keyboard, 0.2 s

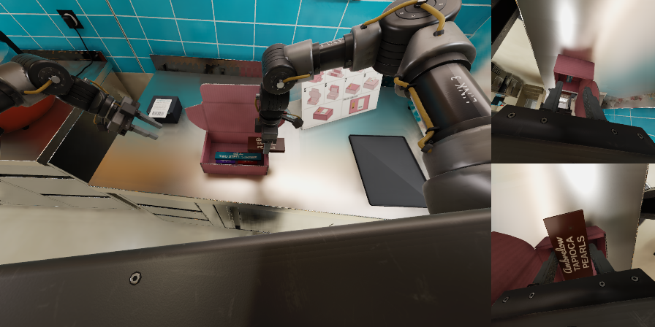R 75 533 393, 0 100 0, -4 0 -100, 57. L -307 477 406, 71 70 -3, 4 0 100, 39. Base. Camera 654, 0 87 50, 100 0 0

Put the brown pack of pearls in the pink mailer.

R> a56 f1 w3 x10
